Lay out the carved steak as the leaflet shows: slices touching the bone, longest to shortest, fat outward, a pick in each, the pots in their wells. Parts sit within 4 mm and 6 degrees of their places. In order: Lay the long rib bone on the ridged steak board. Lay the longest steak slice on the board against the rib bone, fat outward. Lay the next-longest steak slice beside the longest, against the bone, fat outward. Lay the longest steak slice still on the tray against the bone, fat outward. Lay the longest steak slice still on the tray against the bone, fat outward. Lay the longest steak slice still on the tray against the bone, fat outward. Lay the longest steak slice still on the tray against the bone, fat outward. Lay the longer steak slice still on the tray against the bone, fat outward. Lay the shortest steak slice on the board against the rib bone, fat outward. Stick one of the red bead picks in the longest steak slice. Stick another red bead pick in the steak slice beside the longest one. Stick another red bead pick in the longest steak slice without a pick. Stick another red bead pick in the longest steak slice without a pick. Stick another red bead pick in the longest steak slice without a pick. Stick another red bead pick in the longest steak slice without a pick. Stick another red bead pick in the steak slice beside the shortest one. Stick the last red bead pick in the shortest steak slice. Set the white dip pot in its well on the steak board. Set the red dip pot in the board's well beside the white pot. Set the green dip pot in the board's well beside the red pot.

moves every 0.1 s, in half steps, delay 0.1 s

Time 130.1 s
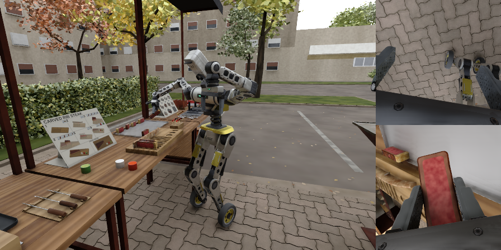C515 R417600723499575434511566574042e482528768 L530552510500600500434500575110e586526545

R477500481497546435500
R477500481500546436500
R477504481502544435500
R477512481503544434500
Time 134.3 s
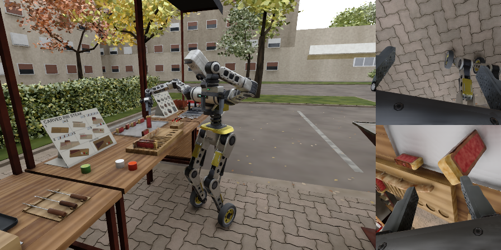C515 R407593714506579439510561579058e471531765 L530552510500600500434500575110e586526545

R500502500507448552500
R500502500508446551500e520512511
R501502502511446551500
R503500501512444549500
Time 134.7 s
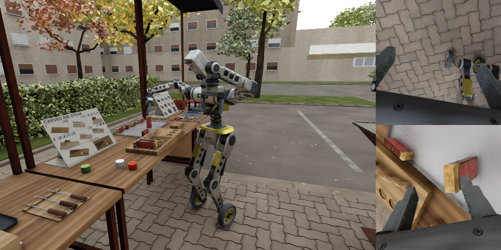C515 R407593714498583444456549575058e474532767 L530552510500600500434500575110e586526545

R502500499513444548500
R500502500515444547500
R501502502515444547500
R502500499516442544500
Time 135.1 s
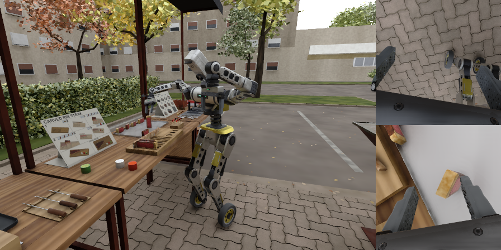C515 R407594714490587451416519551058e478533768 L530552510500600500434500575110e586526545

R500500500519442542500
R500500500522442543500
R500500500521442541500
R503500501523440540500
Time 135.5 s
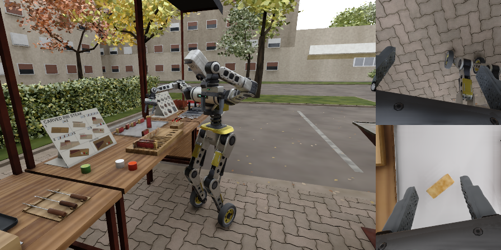C515 R408594714481589458402483510058e481533769 L530552510500600500434500575110e586526545

R501500502525440539500e512510505
R501500502526440538500
R500502500527442535500
R502502499529442534500
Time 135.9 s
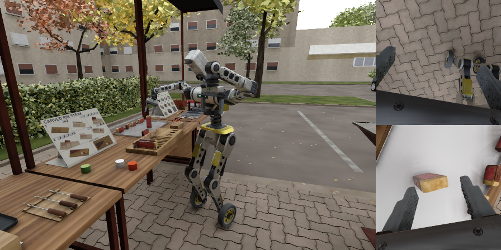C515 R408594714472589465417459462058e484535770 L530552510500600500434500575110e586526545

R502500499531440533500
R501500502532440532500
R501500502534442531500
R501500502536442530500e508500502
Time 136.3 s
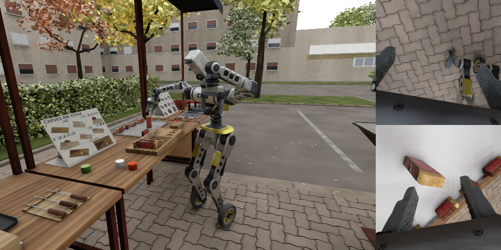C515 R408594714464589472454457422058e486534771 L530552510500600500434500575110e586526545

R500498500538442529500
R500500500538442526500
R503502501538442526500
R503512501537446525500
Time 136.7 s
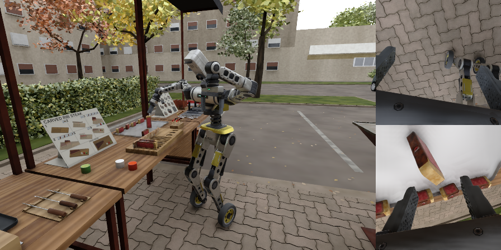C515 R408594715456587479501477403058e487533771 L530552510500600500434500575110e586526545

R501522502535452521500
R500530500523470512500
R502532499e490508499
R502522499501498502500
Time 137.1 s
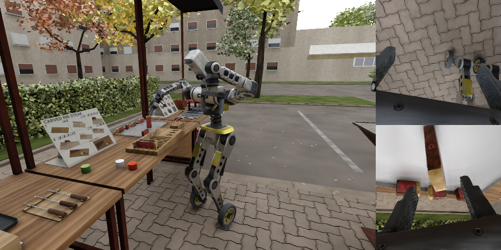C515 R408599715450585484531500405058e487531770 L530552510500600500434500575110e586526545

R500508500500500500500
hold
hold
R500512500500500500496
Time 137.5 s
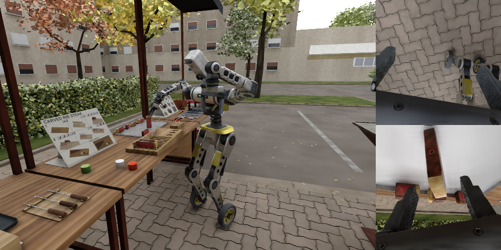C515 R408601715450585484531500405058e486532770 L530552510500600500434500575110e586526545

R500524500
R498532501
R500534500500500500496
R500532500
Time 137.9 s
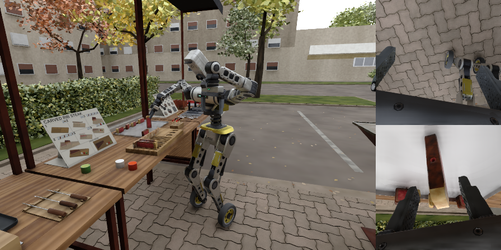C515 R408606715450585484531500405050e485533770 L530552510500600500434500575110e586526545

R501526502500500500496
R500516500
R500506500500500500496
hold
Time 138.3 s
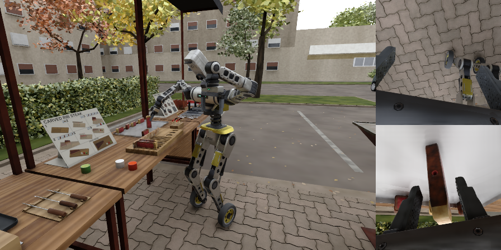C515 R408611715450585484531500405042e483534770 L530552510500600500434500575110e586526545

R500498500500500500496
hold
R500500500500500500496
hold
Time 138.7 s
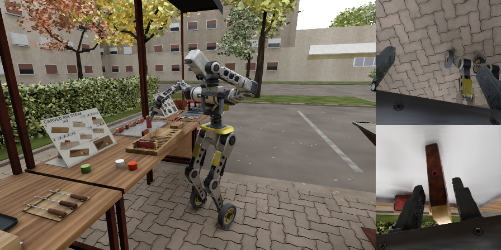C515 R408611715450585484531500405034e483534770 L530552510500600500434500575110e586526545

R500500500500500500496
hold
R500500500500500500496
hold
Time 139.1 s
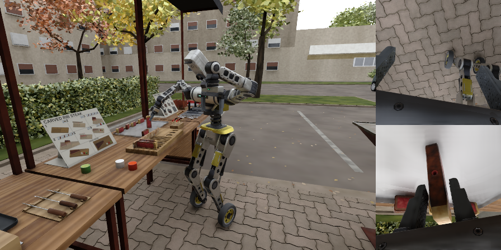C515 R408611715450585484531500405026e483534770 L530552510500600500434500575110e586526545

R500500500500500500496
hold
R500500500500500500496
hold
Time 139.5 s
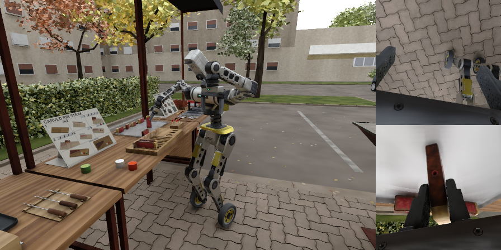C515 R408611715450585484531500405020e483534770 L530552510500600500434500575110e586526545

R500500500500500500496
hold
R500500500500500500496
R500496500
R500482500
R500462500
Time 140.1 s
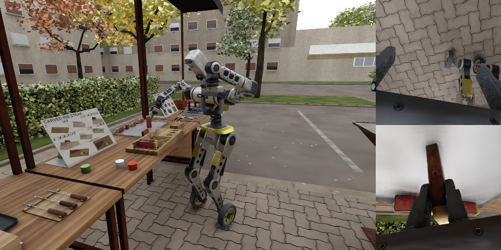C515 R408610715450585484531500405019e483534770 L530552510500600500434500575110e586526545

R500440500e523490503
R500424500497504499500e528494505
R500430500483514491500e523500503
R498450501468524481500e520506507
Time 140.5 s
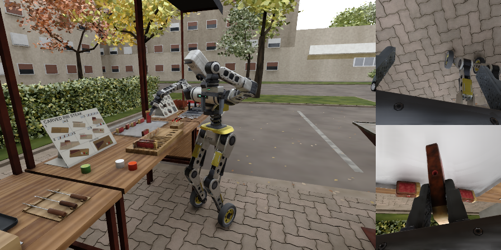C515 R408597715451585483529498404019e487532770 L530552510500600500434500575110e586526545

R497472502457534474500
R498486504452542468500
R497494502449546463500
R497498502451544459500
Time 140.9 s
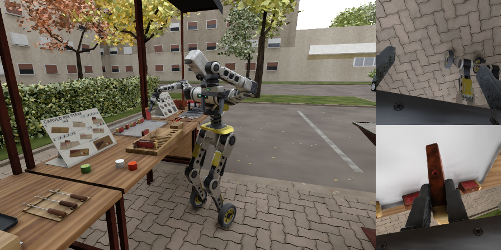C515 R408591715462586466498463407019e490534771 L530552510500600500434500575110e586526545

R497498502455544457500
R499498503455542454500
R499496503456542451500e484522500
R498496504459540449500
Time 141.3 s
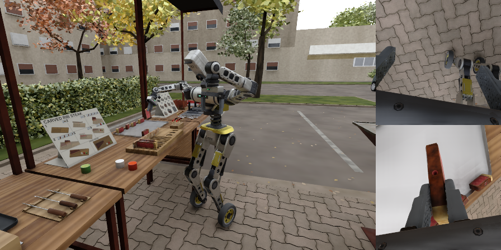C515 R407591716477581446454442432019e487537771 L530552510500600500434500575110e586526545

R497496502462538446500
R498498504464538442500
R498496504468536440500
R499498505470532439500
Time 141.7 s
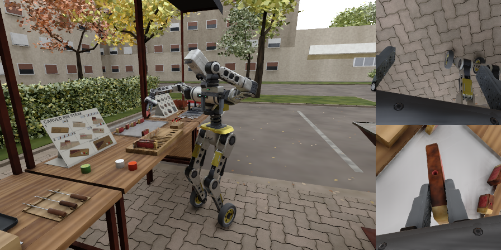C515 R407590717491570429417456467019e482539771 L530552510500600500434500575110e586526545

R498502504470530439500
R498512504472528440500
R498534504481518455500
R499556503491510475500
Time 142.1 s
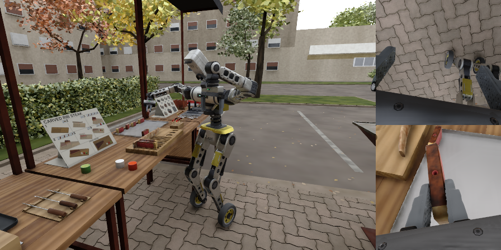C515 R406592718502555416401493492019e475541768 L530552510500600500434500575110e586526545

R500568500497504490500
R500574500
R500578500
R498576501
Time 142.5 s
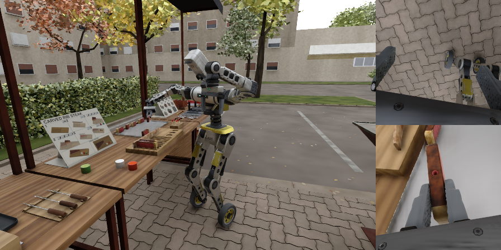C515 R406607718504552415400500495019e469544766 L530552510500600500434500575110e586526545

R500560500
R501542502
R501522502
hold
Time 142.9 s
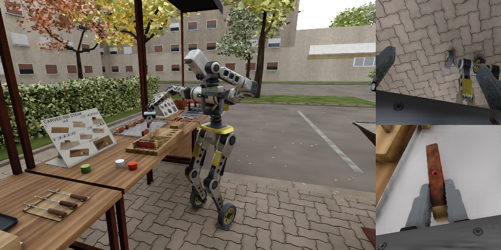C515 R406619718504553415400500495019e462547762 L530552510500600500434500575110e586526545

hold
hold
R500504500
R500510500
R502512499
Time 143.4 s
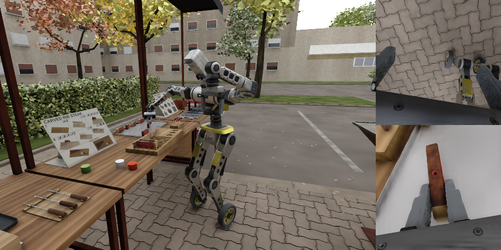C515 R406619718504553415400500495019e462547762 L530552510500600500434500575110e586526545

R502510499499500498500
R500506500
hold
hold
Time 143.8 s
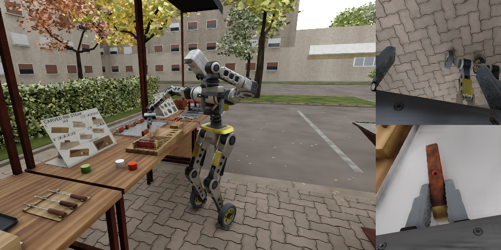C515 R406621718505552415400501495019e460548761 L530552510500600500434500575110e586526545

hold
R500500500500500500521
hold
hold
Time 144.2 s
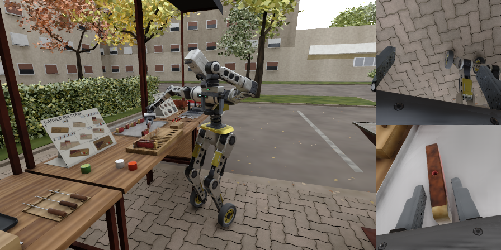C515 R406621718505552415400501495040e460548761 L530552510500600500434500575110e586526545

hold
R500490500
R500476500
R500458500503500501500e529494518
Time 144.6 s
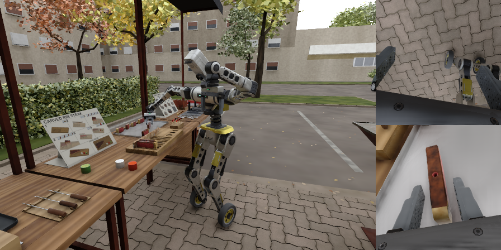C515 R406620718505552415400501495040e460547761 L530552510500600500434500575110e586526545

R500442500505500501500
R501446495519500501500
R504470491544500500500
R501490490562500504500
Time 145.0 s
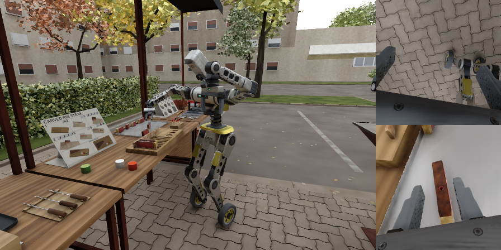C515 R406610717504562421400501495040e468544765 L530552510500600500434500575110e586526545

R499500491567500505500
R499506491567500505500
R499508494566500503500
R499506494566500503500e463502480
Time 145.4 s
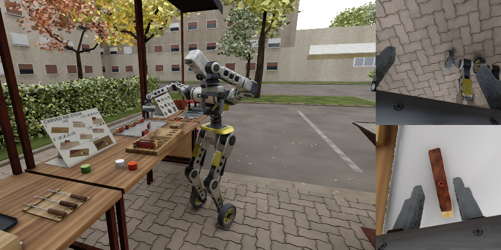C515 R407610715502592460400500495040e469536765 L530552510500600500434500575110e586526545

R500504496564500503500
R496500498549500504500
R497500499524502502500
hold
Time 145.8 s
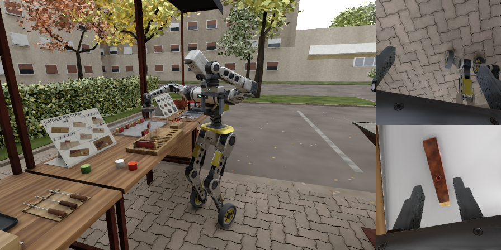C515 R406610714500600499400500495040e460538760 L530552510500600500434500575110e586526545

R501500502500500500500
hold
R500500500500500500496
hold
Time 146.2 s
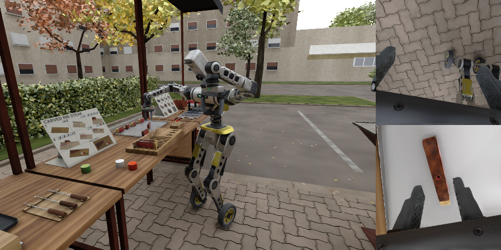C515 R407610714500600500400500495039e460539760 L530552510500600500434500575110e586526545

hold
hold
R500510500
R500526500
R500540500500498500497
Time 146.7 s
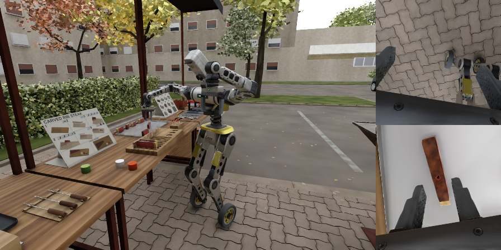C515 R406611714500600500400500495036e460539760 L530552510500600500434500575110e586526545

R502548499
R502546499
R500536500
R500522500
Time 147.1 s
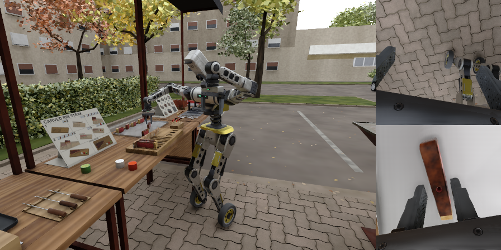C515 R407620714500600500400500494033e458540759 L530552510500600500434500575110e586526545

R500510500
hold
hold
hold
R500498500500500500496
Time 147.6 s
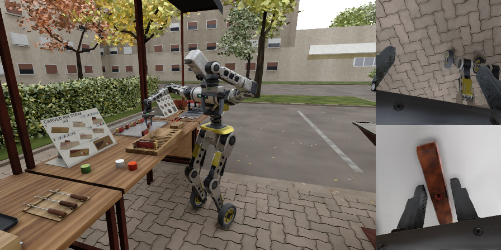C515 R407623714500600500400500494033e457541758 L530552510500600500434500575110e586526545

hold
hold
R500500500500500500496
hold
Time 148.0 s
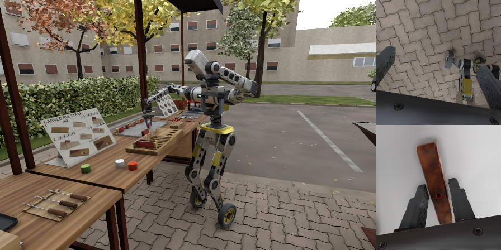C515 R407623714500600500400500494029e457541758 L530552510500600500434500575110e586526545

R500500500500500500496
hold
R500500500500500500496
hold
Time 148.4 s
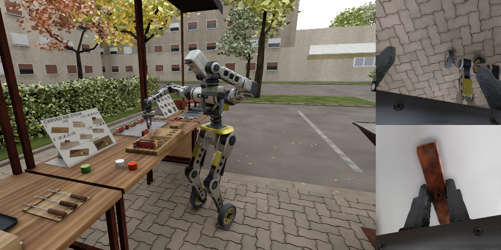C515 R407623714500600500400500494021e457541758 L530552510500600500434500575110e586526545

R500500500500500500496
hold
R500500500500500500496
R500492500
R500476500
R499450498
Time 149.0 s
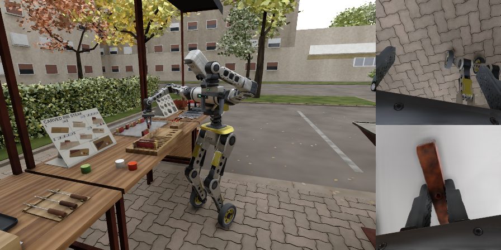C515 R407622714500600500400500494019e457541758 L530552510500600500434500575110e586526545

R499426498
R502414492500504500500
R507408475500512500500
R510424446500524500500
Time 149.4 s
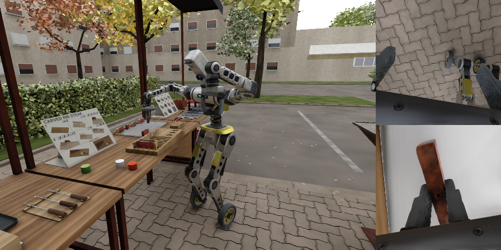C515 R407606713500600500400500497019e460538760 L530552510500600500434500575110e586526545

R518450411500536500500
R523476388500546500500
R524492378500552500500
R527498374499554498500e427560424
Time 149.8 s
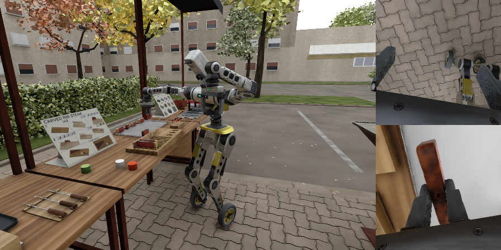C515 R411596693500600500403500525019e452544755 L530552510500600500434500575110e586526545

R527500374500554500500e431556408
R526498372498554501500
R527502374498554501500
R527502374500554500500e454528383
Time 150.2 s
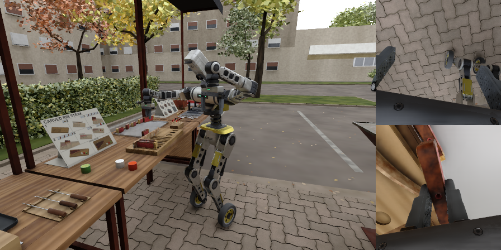C515 R417596665500600500421500561019e438557736 L530552510500600500434500575110e586526545

R527500374500554500500e461498384
R527498374498554501500e470480388
R527498374498554501500e481482386
R527500374498554501500e492490382
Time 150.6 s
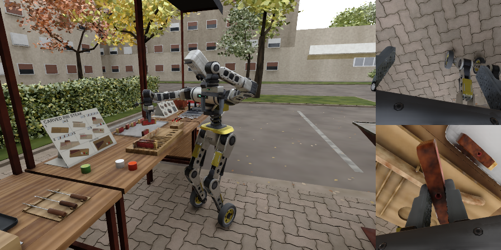C515 R422596638500600500451500587019e429559711 L530552510500600500434500575110e586526545

R527500374500554500500e502482379
R527500374500554500500e513482382
R527500374498554501500
R527502374497554499500
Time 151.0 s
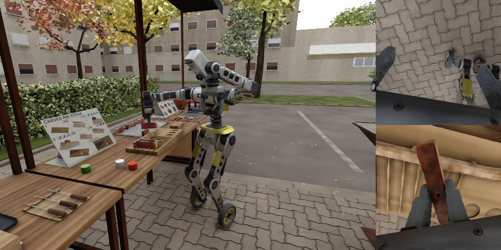C515 R428596611500600501489499599019e429555684 L530553510500600500434500575110e586526545

R525504375497554499500
R521520396498546501500
R515548429498530501500
R507562464498516501500
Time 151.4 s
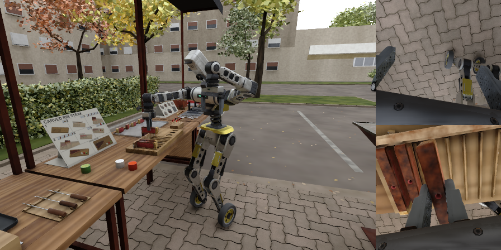C515 R433599586500600501525499597019e439553659 L530552510500600500434500575110e586526545

R500554488
R499534498
hold
hold
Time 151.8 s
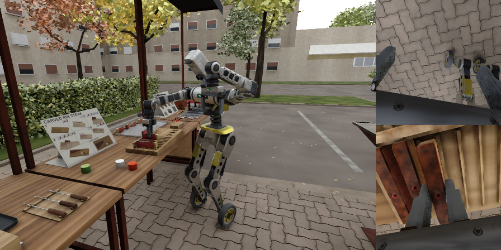C515 R434609583500600500529500596019e443558655 L530552510500600500434500575110e586526545

hold
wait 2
R500514500
R502526499499502498500
R501528497
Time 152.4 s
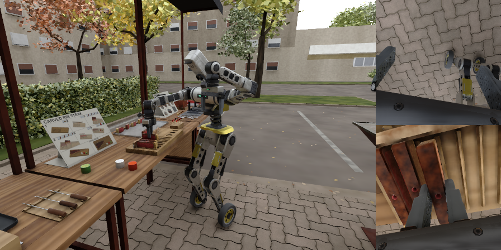C515 R433610584500600500529500596019e443559655 L530552510500600500434500575110e586526545

R497520495
R497518495
R499516498
R498512501
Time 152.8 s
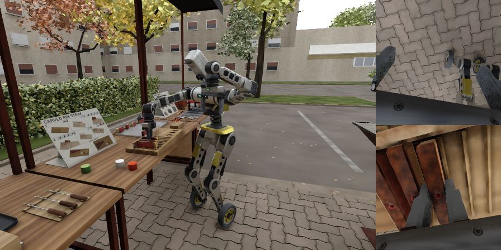C515 R433615583500600500530500595019e444561654 L530552510500600500434500575110e586526545

R494506501
hold
hold
hold
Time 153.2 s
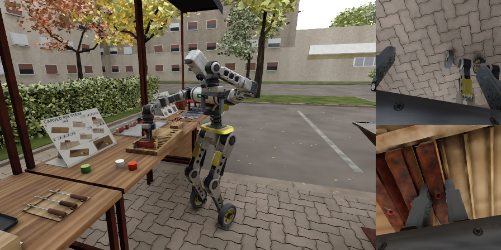C515 R432617583500600500530500595019e444562654 L530552510500600500434500575110e586526545

R500504500500500500510
R500504500500500500503
R500492500
R500472500
